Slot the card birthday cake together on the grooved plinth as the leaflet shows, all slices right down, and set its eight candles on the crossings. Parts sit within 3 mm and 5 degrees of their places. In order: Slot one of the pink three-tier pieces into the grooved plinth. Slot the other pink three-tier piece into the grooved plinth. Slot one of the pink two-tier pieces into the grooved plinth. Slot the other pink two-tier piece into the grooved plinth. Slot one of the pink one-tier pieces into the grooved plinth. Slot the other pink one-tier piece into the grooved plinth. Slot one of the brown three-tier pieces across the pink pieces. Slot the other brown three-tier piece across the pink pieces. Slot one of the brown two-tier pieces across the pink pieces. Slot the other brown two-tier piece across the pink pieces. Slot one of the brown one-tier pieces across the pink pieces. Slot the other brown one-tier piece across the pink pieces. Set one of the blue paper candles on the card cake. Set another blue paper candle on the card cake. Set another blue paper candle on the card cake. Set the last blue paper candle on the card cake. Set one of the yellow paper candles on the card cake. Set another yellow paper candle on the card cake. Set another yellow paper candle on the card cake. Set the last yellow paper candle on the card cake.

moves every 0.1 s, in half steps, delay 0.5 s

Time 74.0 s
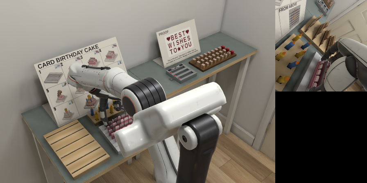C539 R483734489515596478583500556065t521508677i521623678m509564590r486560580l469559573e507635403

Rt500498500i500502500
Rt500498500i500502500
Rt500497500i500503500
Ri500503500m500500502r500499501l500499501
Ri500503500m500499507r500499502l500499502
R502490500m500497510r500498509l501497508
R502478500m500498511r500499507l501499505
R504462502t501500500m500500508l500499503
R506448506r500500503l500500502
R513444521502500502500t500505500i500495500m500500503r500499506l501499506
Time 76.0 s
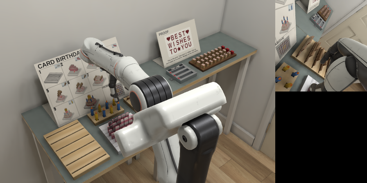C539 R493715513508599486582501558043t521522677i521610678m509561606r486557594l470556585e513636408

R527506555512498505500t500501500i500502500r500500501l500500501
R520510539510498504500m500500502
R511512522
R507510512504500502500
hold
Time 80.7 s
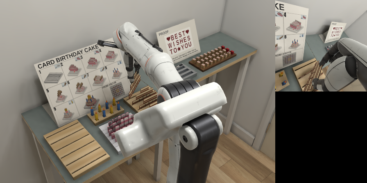C539 R500694514500600501526499597027t521534677i521600678m509564589r486561579l469559572e532622381

R492498446498462502500
R492500446498462502500
R490502446498464502500
R490504446498464502500
R490506450498468502500
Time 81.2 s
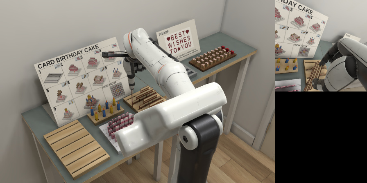C539 R497692499501600501491499600027t521534677i521600678m509564589r486561579l469559572e537620366

R492508460498472502500
R495512468496478500500
R497514480496486500500
R497510488
R500504496498498502500
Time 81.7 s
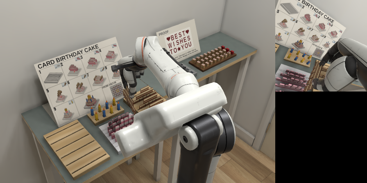C539 R494693484500600501457499590027t521534677i521600678m509564589r486561579l469559572e540620356

hold
R500500500
hold
hold
hold
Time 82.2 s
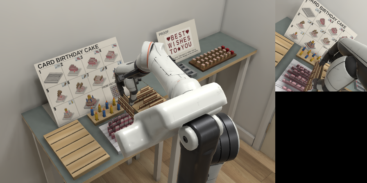C539 R493696478500600500445500583027t521534677i521600678m509564589r486561579l469559572e540620354

R500502500
R500504502498498500500
R500506502
R500508500
R500510498
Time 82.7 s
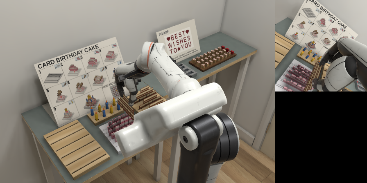C539 R493696478499600500445500583027t521534677i521600678m509564589r486561579l469559572e540620354

R502510498
R502508500
R500510500
R500510500
R502510500
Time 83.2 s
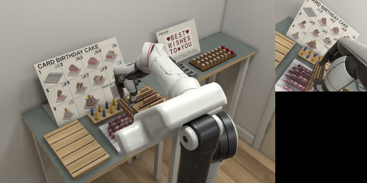C539 R493698478499600499444501583027t521534677i521600678m509564589r486561579l469559572e540620355

R502510500
R500510500
R500510500
R500510498
R502510498
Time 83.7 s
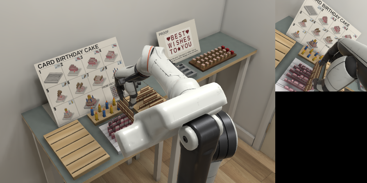C539 R493701478499600499444501583027t521534677i521600678m509564589r486561579l469559572e540620355

R502510500
R502510500
R500510500
R500508500
R500510498
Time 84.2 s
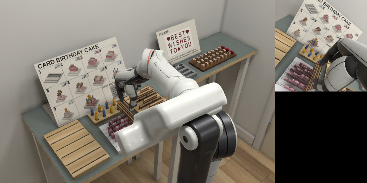C539 R493704478499600499444501583027t521534677i521600678m509564589r486561579l469559572e540620356

R502510498
R502510500
R500510500
R500510500
R500508500
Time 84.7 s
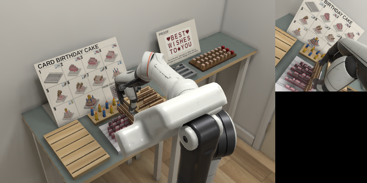C539 R493707478499600499444501583027t521534677i521600678m509564589r486561579l469559572e539620357

R502508500
R502510500
R500510498
R500510498
R500510500
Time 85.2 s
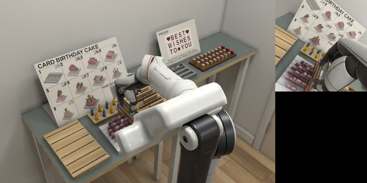C539 R493710478499600499444501583027t521534677i521600678m509564589r486561579l469559572e539620357

R502510500
R502510500
R500510500
R500510500
R500510498
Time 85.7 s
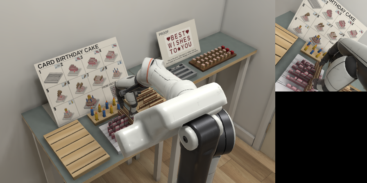C539 R493713478499600499444501583027t521534677i521600678m509564589r486561579l469559572e539620358

R502510498
R502510500
R502510500
R500510500
R500508500
